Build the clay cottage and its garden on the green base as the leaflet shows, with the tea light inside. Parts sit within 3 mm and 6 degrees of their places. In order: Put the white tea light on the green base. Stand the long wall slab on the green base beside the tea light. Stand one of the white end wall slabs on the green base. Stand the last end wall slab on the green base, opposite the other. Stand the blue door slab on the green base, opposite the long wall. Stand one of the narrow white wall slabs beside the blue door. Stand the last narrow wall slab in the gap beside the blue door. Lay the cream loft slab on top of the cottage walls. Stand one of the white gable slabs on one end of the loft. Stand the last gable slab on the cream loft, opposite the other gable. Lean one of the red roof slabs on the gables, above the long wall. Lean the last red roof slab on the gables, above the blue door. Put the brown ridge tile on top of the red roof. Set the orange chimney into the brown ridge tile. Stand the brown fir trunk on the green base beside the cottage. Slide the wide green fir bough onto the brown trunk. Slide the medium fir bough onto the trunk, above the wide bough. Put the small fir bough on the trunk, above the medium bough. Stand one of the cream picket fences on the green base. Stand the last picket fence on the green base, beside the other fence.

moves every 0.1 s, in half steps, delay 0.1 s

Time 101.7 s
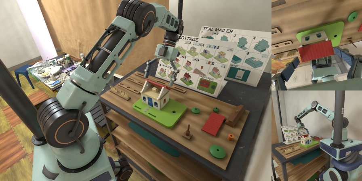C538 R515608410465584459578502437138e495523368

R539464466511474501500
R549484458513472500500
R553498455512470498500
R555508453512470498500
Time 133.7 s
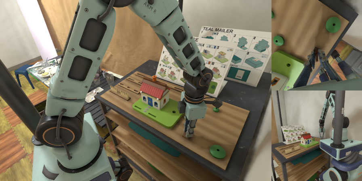C538 R539638350499600500505500400015e489499329

hold
R500496500
R500472500
R498448507500502500500
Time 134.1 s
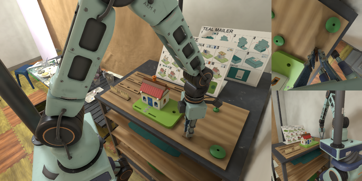C538 R539633350499600500505500400014e487498328

R492442532500508500500
R486450560500514500500
R481468585500518500500
R478486600500520500500
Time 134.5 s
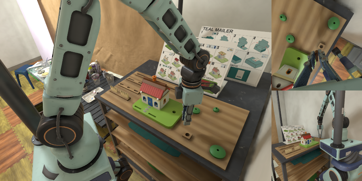C538 R535624364500600500494500400014e480494332

R478504603501520502500
R478514600501520502500
R484530569502514499500
R491542540502510499500
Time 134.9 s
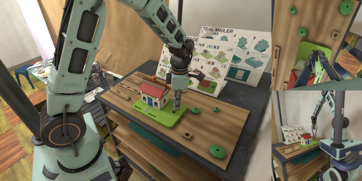C538 R531629382500600499481499402014e481497342

R498530517
R501510504
hold
hold
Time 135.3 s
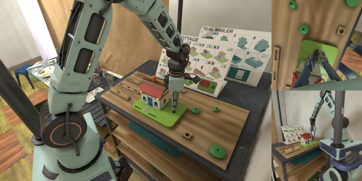C538 R531631383500600500480500402014e483499344

hold
R500502500
R499504498
R499508498
R500510500
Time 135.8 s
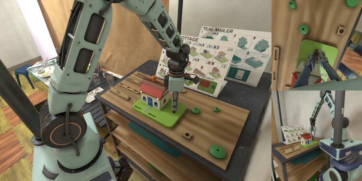C538 R531632383500600500480500402014e483499345

R500510500
R500510500
R500512500
R500512500
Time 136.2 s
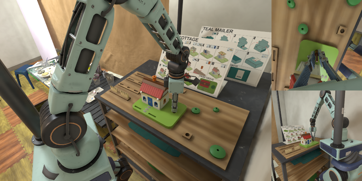C538 R531635383500600500480500402014e485500345

R500512500
R500508500
R500506500
hold
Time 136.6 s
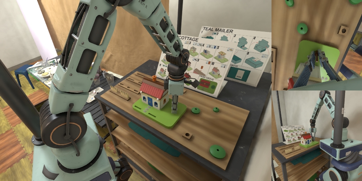C538 R531636383500600500480500402014e486501346

hold
R500502500498500501513
hold
hold
hold
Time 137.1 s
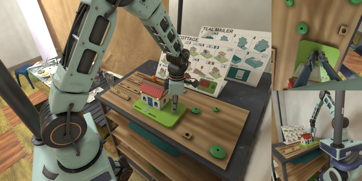C538 R531636383499600499480499402014e486501346

hold
hold
hold
hold
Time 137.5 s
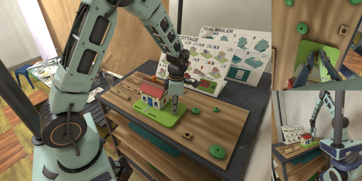C538 R531637383499600499480499402028e486502346

R500484500
R500456500
R502432496
R505418491
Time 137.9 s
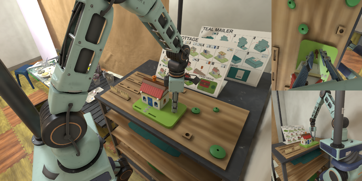C538 R531626382500600500480499402028e481498343

R514424476501500502540
R525438454501500502540
R537460434500500500540
R545482422500500500532
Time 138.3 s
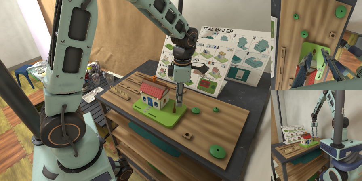C538 R536615374500600501480500402053e476493336

R551496413
R549508411e526506469
R548516413
R549520411
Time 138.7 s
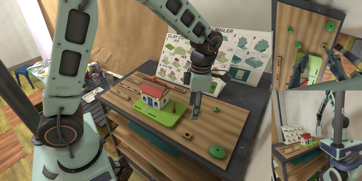C538 R548616352499600501480501402072e481494329

R549524414
R547530415499502498500
R543540422
R537552431
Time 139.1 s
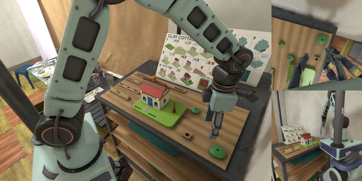C538 R557622337499600501479501402072e490499324

R530560448
R519562469
R507546489
R500522497
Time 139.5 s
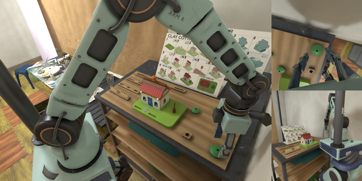C538 R562635329499600501479501402072e498505321

hold
hold
hold
hold
R500520500
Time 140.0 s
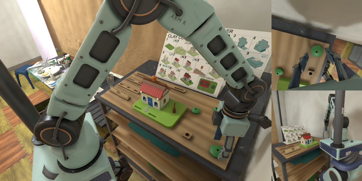C538 R562635329500600501479501402072e498505321

R500538500
R500534500
R500516500
R500506500
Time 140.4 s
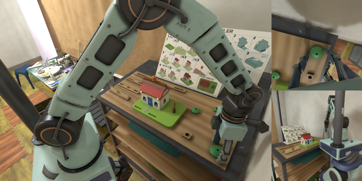C538 R562641329499600501479500402072e502508322

hold
hold
R500500500500500500460
R500500500500500500460
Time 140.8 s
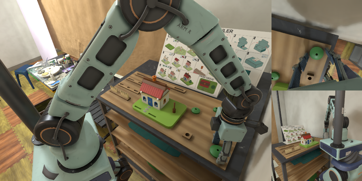C538 R562642329500600501479500402069e502508322

R500500500500500500460
R500500500500500500460
R500500500500500500490
R500500500500500500490
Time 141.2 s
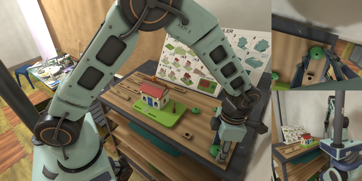C538 R562642329500600501479500402055e502508322

R500496500500500500490
R498474504
R494448512
R482434532
